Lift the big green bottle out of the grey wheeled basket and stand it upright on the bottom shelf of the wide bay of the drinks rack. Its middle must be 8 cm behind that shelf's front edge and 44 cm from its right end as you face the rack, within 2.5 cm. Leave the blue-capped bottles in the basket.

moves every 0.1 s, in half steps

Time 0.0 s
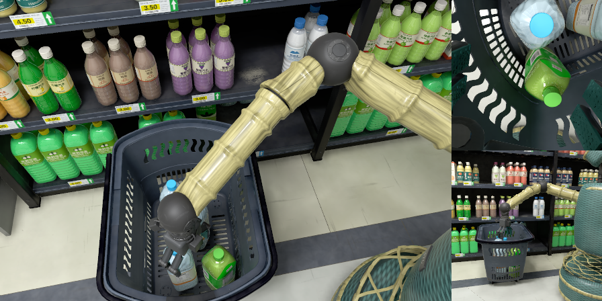C554 R474734335500600500556500583112e560635409

R500500500500500500496
R506496501500494500500
R513488504500486500490
R521478506500476500500
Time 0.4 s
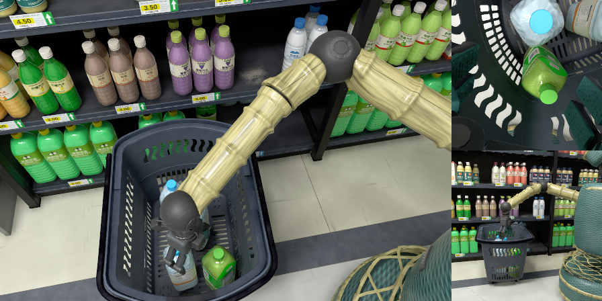C554 R476733336500600500552500585101e561634410

R525472508500470500492
R529474507500466500500
R529478507500466500492
R529486509500466500500
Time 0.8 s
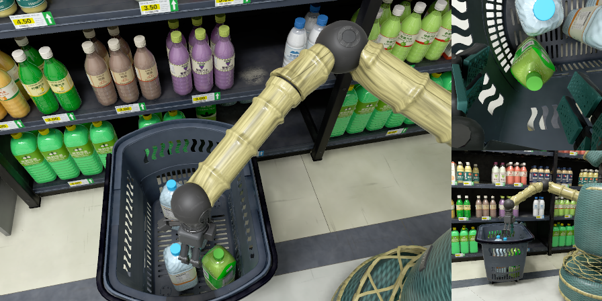C554 R483728337499600500527500596085e566631416

R529492509500466498493
R529502509500466498500
R531510507500466500492
R531516509500466500500
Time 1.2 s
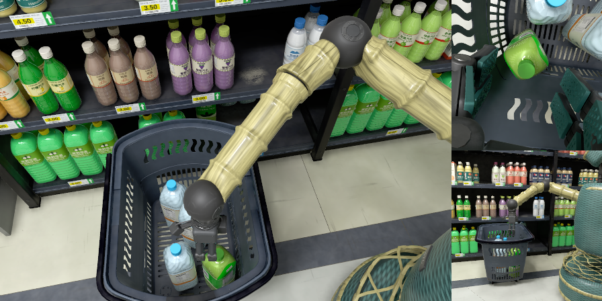C554 R489728340499600500501500600070e569632421

R529522509500466498495
R527524507500468498500
R523522506500474500500
R516514503500482500500
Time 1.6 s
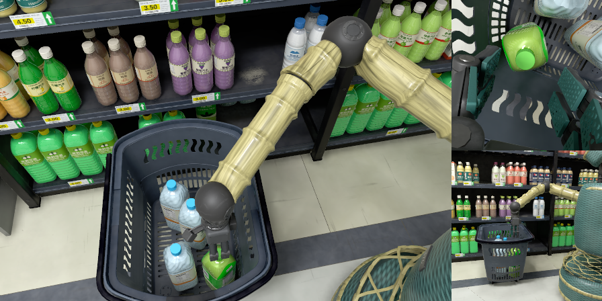C554 R495733341500600500479500598065e571635425

R506506501
hold
hold
R500506500
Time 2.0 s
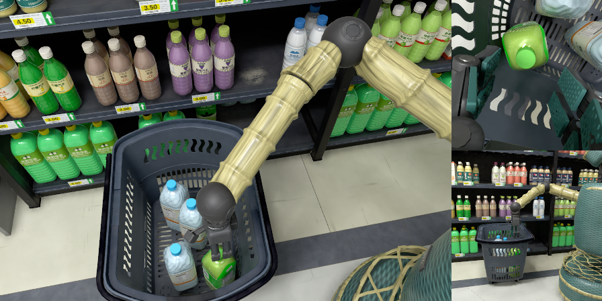C554 R495733341500600500477500597065e572635425

R500534500
R500566500
R502584498
R502578500
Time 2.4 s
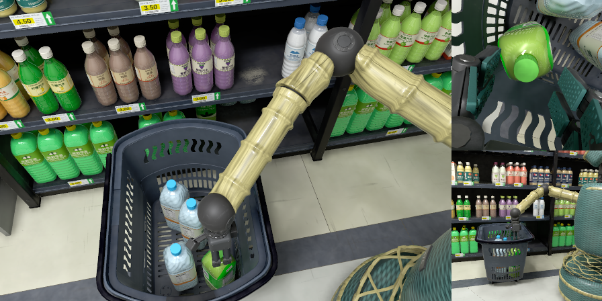C554 R495747341500600500477500597065e569642425

R502564500
R502546500
R500522500
hold
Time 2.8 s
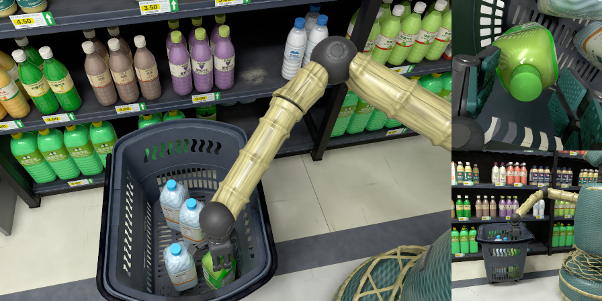C554 R495756341500600500477500597065e567648424

R500500500
R500500498500500500460
R500500500500500500460
R500500500500500500460
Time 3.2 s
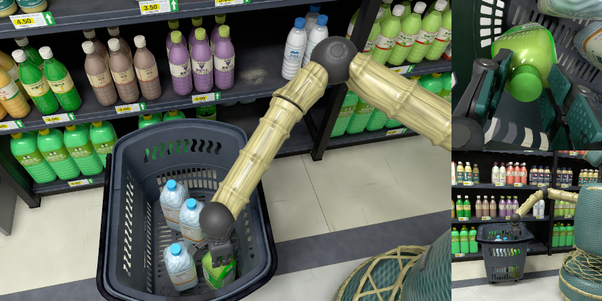C554 R495756341500600500477500597030e567648424

R500500500500500500460
R500500500500500500490
R500500502500500500490
R500500502500500500490
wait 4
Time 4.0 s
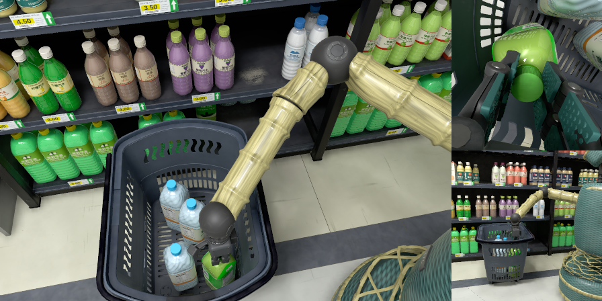C554 R495756341500600500477500597027e567648424

R500500500e497480491
Re492448474
R500500498e488432462
Re489430458
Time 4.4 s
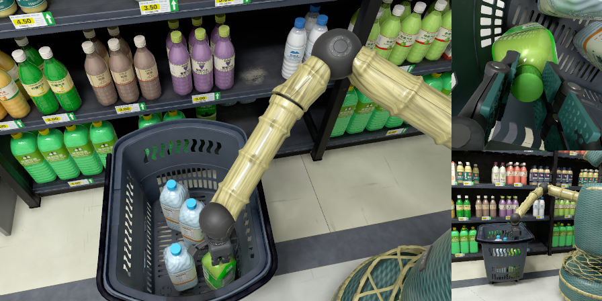C554 R495756341500600500477500597027e566639419

Re491432456
Re492434452
Re491436448
Re491440446
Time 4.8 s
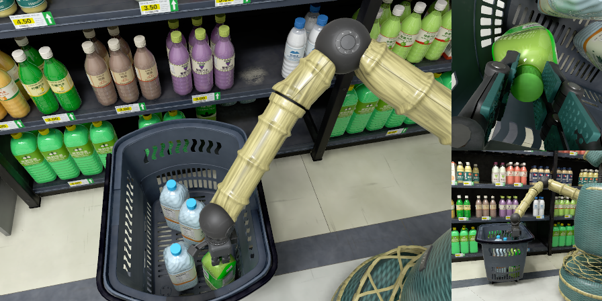C554 R495756341500600500477500597027e563625408

Re493444446
Re495452448
Re497472467
hold
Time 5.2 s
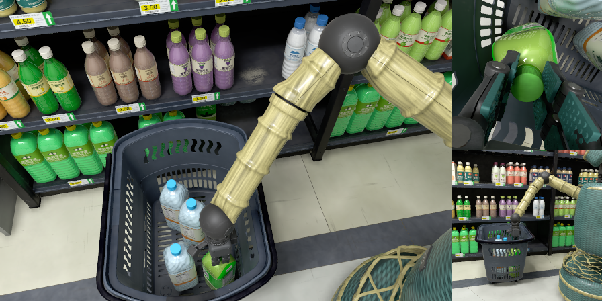C554 R495756341500600501477499597027e562615398

hold
hold
R500464500
R500428500e528458513
R498390500e540440515
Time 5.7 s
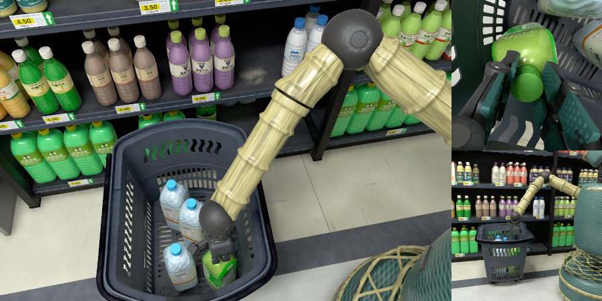C554 R496750341501600500477500597027e564612399

R496370499e544436516
R498366500e548438516
R498368498e547440512
R500378498e545446510
